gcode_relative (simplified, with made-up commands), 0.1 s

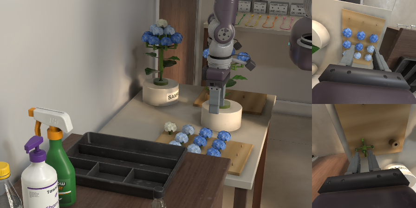R 441 -282 806, -1 0 -100, 0 100 0, 26. L 329 261 894, 0 -2 -100, 4 100 -2, 54. Base. Camera 88 1640 1446, 28 -89 -37, -95 -30 2

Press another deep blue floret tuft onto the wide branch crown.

T2 G91 G1 X-1.3 Y11.3 Z-20.1 A0.0 B0.2 C-0.2 S53.9
